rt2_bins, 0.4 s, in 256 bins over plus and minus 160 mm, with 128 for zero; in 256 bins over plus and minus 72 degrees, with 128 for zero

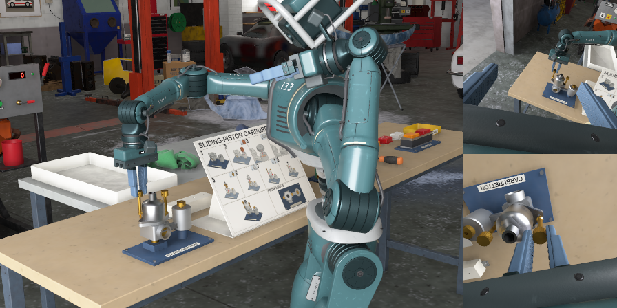R 504 -18 184, -2 0 -100, 70 72 -1, 19. L 188 294 512, 84 -46 -29, -49 -87 -6, 110. Base. Camera 308 1535 659, -3 -97 -24, -100 4 -2

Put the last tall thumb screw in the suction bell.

0 126 127 121 128 127 128 255 128 128 128 128 128 128 0 128 128 128
